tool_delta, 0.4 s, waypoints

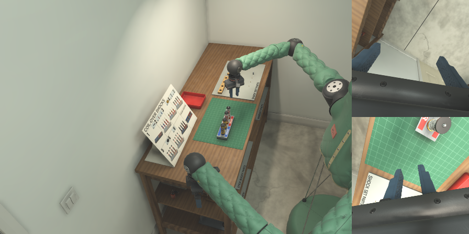R 213 1250 1519, -1 100 0, -95 -1 -33, 30. L -45 1164 763, 0 100 0, -3 0 -100, 110. Base. Camera 1395, -8 67 73, 99 12 0

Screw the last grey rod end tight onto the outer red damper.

R444442511501501449500 L500500500500500500500 B500500500
